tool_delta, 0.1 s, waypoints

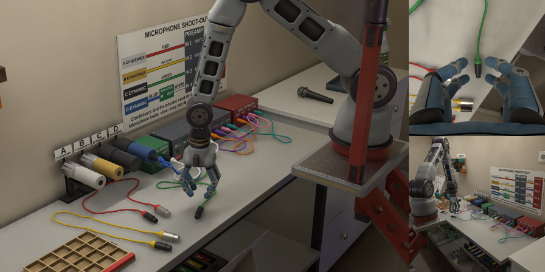R -13 795 1379, 1 100 0, 97 -1 -24, 30, tips 18 -23 147, 18 23 146, -18 23 147, -18 -23 147. Base. Camera 866, 0 41 91, 100 0 0

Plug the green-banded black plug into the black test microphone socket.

R496503526500500500495t500503500i500496499m500496499r500504499 B500500500
